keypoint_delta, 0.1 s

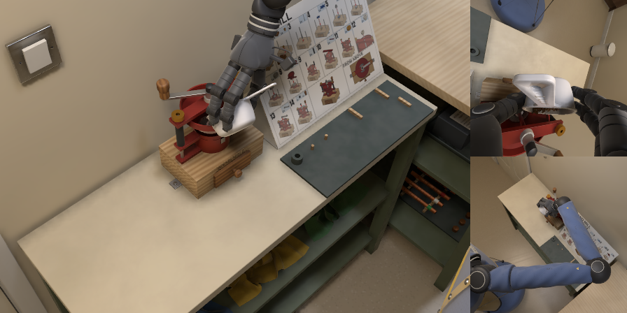R 2 853 805, -28 86 -42, -51 -50 -70, 73, tips 0 -45 177, 15 47 179, -15 52 178. Base. Camera 1095, 0 78 63, 100 0 0

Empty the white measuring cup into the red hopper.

R496501506499491478512502503t500516497i500491499m500486499 B500500500
